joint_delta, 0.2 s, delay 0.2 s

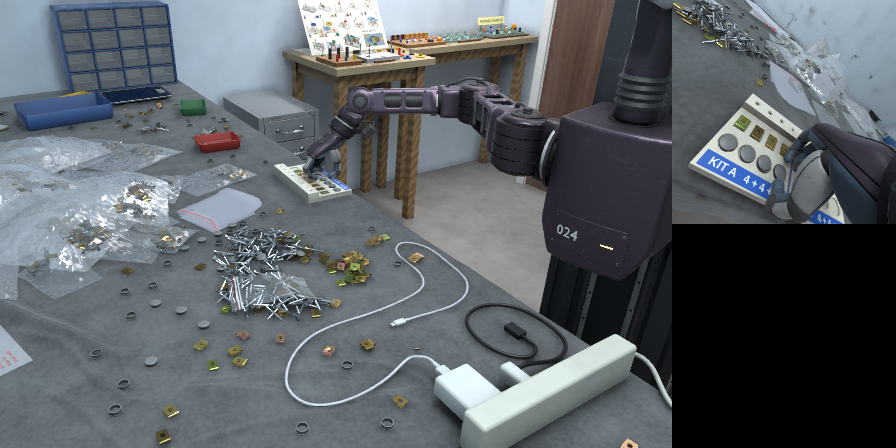R joints 93 136 -94 91 104 -54 -28, 120 -631 11, 0 0 -100, 92 -39 0, 13, tips 14 21 91, 14 57 92, 6 37 62, -8 34 54, -18 34 48. Torso joints 443. Base. Camera 899 302 512, -59 -67 -45, -75 66 1

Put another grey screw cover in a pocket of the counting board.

R469491547527501484541501t500500500i500500500m500500500r500501501l500500500 B500500500
